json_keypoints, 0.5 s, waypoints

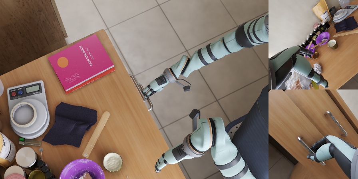R 462 -409 47, 57 0 -82, 82 0 57, 5, tips 13 33 105, 18 51 107, 3 49 107. L 559 -57 491, -1 0 -100, -100 0 1, 81, tips 13 10 103, 18 -89 104, 3 -89 105. Camera 745 149 1791, -13 -33 -94, -89 45 -3
{"right": {"points": [393.6, -409.0, 145.5, 452.2, -409.1, 40.1, 472.4, -409.0, 54.2], "thumb": [12.8, 32.8, 104.6], "index": [18.3, 51.0, 106.9], "middle": [3.2, 48.9, 107.4]}, "left": {"points": [559.5, -57.0, 610.6, 508.3, -56.6, 490.9, 608.9, -56.7, 490.2], "thumb": [12.7, 10.3, 103.3], "index": [17.8, -89.0, 104.3], "middle": [3.4, -89.5, 105.3]}}

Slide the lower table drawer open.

{"right": {"points": [281.4, -409.8, 145.5, 342.1, -409.9, 41.5, 358.4, -409.8, 53.0], "thumb": [17.0, 62.2, 88.5], "index": [15.9, 26.1, 95.0], "middle": [3.9, 33.3, 99.4]}, "left": {"points": [558.2, -56.9, 611.1, 507.3, -56.5, 491.3, 607.9, -56.6, 490.9]}}
